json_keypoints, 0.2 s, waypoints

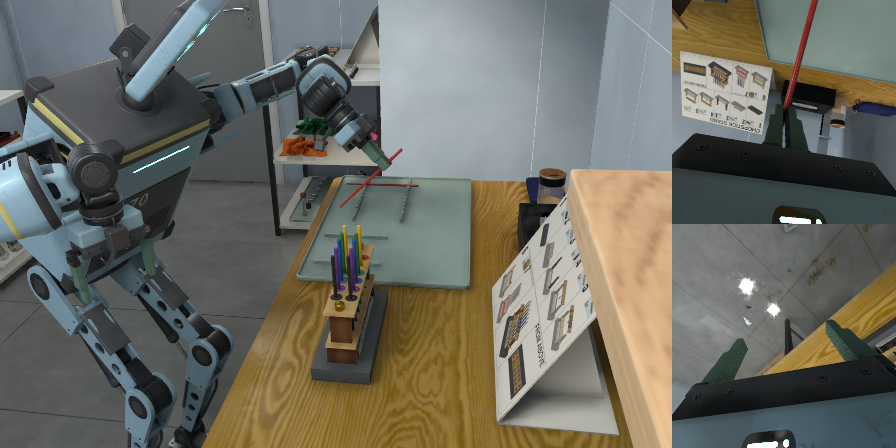R 379 -329 233, 0 0 -100, 25 97 0, 110. L 570 296 253, 71 7 -70, -16 98 -7, 6. Base. Camera 1217 -954 804, -48 76 -45, 86 51 -5
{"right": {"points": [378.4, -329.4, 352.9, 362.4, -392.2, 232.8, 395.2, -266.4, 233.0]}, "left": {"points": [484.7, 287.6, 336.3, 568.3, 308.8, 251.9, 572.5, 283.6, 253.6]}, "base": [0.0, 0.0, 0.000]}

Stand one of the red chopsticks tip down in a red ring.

{"right": {"points": [378.4, -329.5, 353.0, 362.5, -392.3, 232.9, 395.2, -266.5, 233.2]}, "left": {"points": [487.0, 243.7, 352.5, 582.7, 261.6, 281.7, 585.3, 241.8, 283.0]}}
